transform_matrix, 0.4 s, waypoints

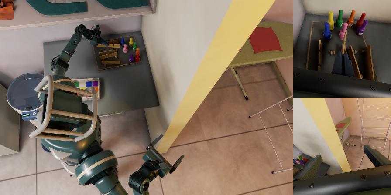R 353 -315 485, 91 24 -33, 24 -97 -5, 110. L 486 578 97, 64 -42 -64, -54 -84 0, 3. Base. Camera 105 -404 1433, 27 32 -91, 85 -53 6
right matrix: 0.335 0.239 0.911 0.353 0.034 -0.970 0.242 -0.315 0.942 -0.051 -0.333 0.485; gripper: 0.110
left matrix: 0.539 -0.543 0.644 0.486 -0.348 -0.840 -0.416 0.578 0.767 0.001 -0.642 0.097; gripper: 0.003
base: 0.000 0.000 0.000

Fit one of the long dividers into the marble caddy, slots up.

right matrix: 0.335 0.239 0.911 0.353 0.033 -0.970 0.242 -0.315 0.942 -0.051 -0.333 0.485
left matrix: 0.553 -0.507 0.661 0.365 -0.325 -0.862 -0.389 0.496 0.768 0.000 -0.641 0.109; gripper: 0.000
